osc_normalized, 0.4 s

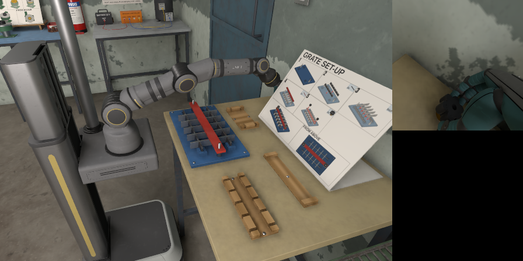R 753 -1 885, 17 -4 -99, 97 -19 17, 32, tips 13 15 104, 20 62 105, 5 57 105. Base. Camera 112 -843 1408, 23 79 -57, 96 -28 -1

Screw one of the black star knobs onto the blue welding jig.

[-0.149, 0.026, 0.183, 0.000, 0.000, 0.000, 0.57, 0.000, 0.000, 0.000, 0.000, 0.000, 0.000, 0.000, 0.000, 0.000, 0.000, 0.000, 0.000]
